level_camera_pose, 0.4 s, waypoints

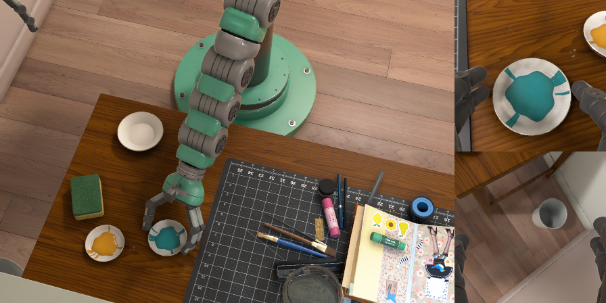R -479 1164 928, 12 87 -49, -69 -28 -66, 126, tips 0 -75 146, 12 74 147, -12 74 147. L -118 1378 553, -33 67 -66, -86 9 51, 89, tips 0 54 146, 12 -53 147, -12 -53 147. Camera 1400, 1 87 48, 100 -1 0
R380791482512587451431472434126t500500500i500500500m500500500 L471844388467567434414509551089t500500500i500500500m500500500

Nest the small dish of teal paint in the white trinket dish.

L470845388467567434414509551084t500496500i500503500m500503500
